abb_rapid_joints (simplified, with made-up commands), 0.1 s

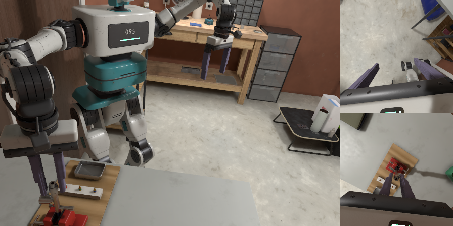R joints 93 48 -78 43 80 -101 -161, 564 -506 171, 0 0 -100, -42 -91 0, 27. L joints -32 133 40 110 124 -78 42, 410 272 228, 0 0 -100, 0 -100 0, 128. Torso joints 333. Camera 990 -607 629, -58 62 -52, 68 72 10
T_ROB_R: MoveAbsJ [93.1,47.6,-77.7,42.8,80.4,-101.4,-160.8], v10, fine, tool0;
T_ROB_R: g_MoveTo 26.9;
T_ROB_L: MoveAbsJ [-32.1,133.1,40.0,109.7,123.6,-78.2,42.4], v10, fine, tool0;
T_ROB_L: g_MoveTo 128.0;
Set_torso [333.0];

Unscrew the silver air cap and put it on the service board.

T_ROB_R: MoveAbsJ [93.0,47.6,-77.5,42.8,80.3,-101.5,-158.8], v10, fine, tool0;
T_ROB_R: g_MoveTo 31.8;
